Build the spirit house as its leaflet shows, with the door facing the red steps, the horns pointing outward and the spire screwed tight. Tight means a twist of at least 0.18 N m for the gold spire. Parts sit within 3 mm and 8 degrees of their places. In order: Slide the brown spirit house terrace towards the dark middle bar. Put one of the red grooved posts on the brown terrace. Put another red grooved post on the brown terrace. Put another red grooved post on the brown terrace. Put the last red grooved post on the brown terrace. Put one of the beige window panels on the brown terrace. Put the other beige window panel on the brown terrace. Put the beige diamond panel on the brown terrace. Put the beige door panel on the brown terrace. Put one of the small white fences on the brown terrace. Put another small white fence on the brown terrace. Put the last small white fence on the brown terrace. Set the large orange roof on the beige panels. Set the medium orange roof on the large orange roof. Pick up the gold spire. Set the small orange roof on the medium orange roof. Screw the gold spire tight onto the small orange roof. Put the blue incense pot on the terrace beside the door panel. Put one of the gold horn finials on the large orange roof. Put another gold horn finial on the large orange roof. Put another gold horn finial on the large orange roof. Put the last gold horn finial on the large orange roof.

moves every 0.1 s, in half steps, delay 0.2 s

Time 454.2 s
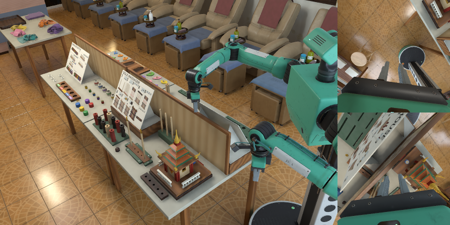C534 R525746612503600498522497402026e587689681 L569724456499600500527500596026e634688391

R537478524500430500500e523490521
R537476524498430500500e525498523
R539478524498430500500e527500524
R539480522500428502500e527496522
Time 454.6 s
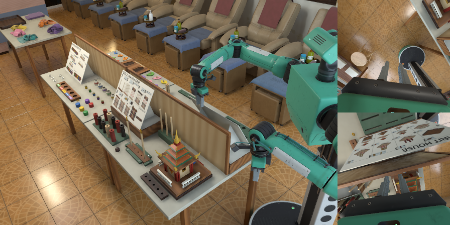C534 R532742616504600499563497422026e593688686 L569724456499600500527500596026e634687391

R537480522500428502500
R537478522498430500500
R537478522498430500500
R539478524500428500500
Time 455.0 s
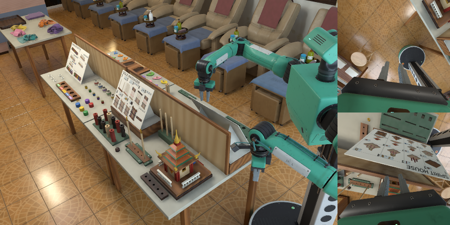C534 R540738621503600499596497471026e600687691 L569724456499600500527500596026e634688391

R537478524500428500500
R537480522500430500500
R537478522500430502500e531494518
R537478522498430502500
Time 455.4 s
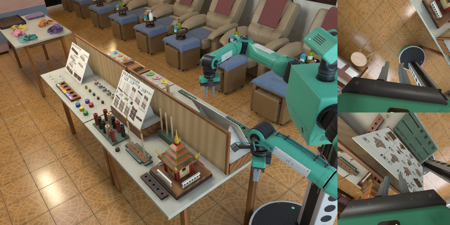C534 R547734626502600500599498517026e606688696 L569724456499600500527500596026e634688391

R539478522498428500500
R539480522500428500500
R537480522500430500500
R537478522500430500500
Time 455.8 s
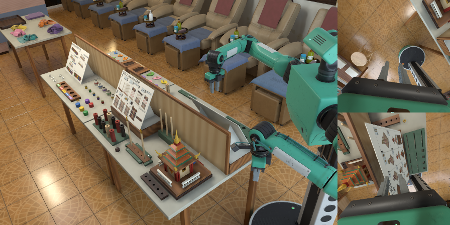C534 R554730631501600500577499564026e614688700 L569724456499600500527500596026e634688391

R537478522500430500500
R531482518500442500500e529496514
R523488513500458500500
R514492507500474500500
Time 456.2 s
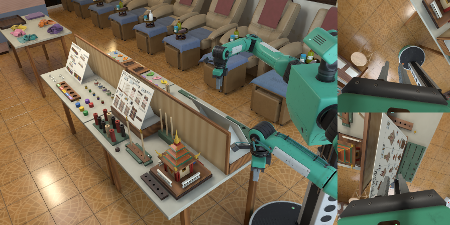C534 R562725635500600500534500594026e622689704 L569724456499600500527500596026e634688391

hold
R502498500
hold
hold
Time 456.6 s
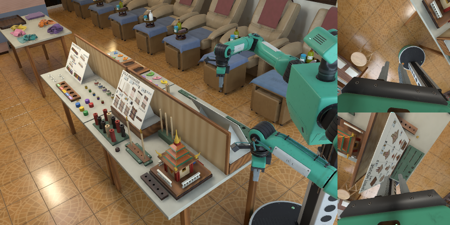C534 R563725636500600500526500596026e623688704 L569725456499600500527500596026e634687391

hold
hold
hold
hold
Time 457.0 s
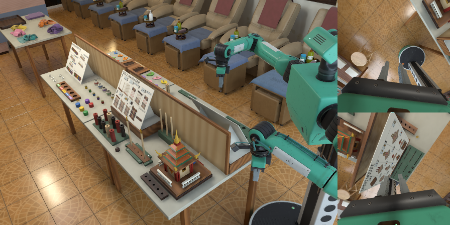C534 R563725636500600500527500596026e623688704 L569724456499600500527500596026e634687391

hold
hold
hold
hold
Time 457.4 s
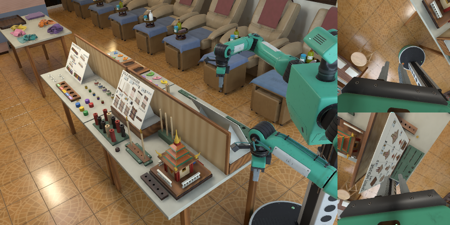C534 R563725636500600500527500596026e623688704 L569724456499600500527500596026e634687391

done
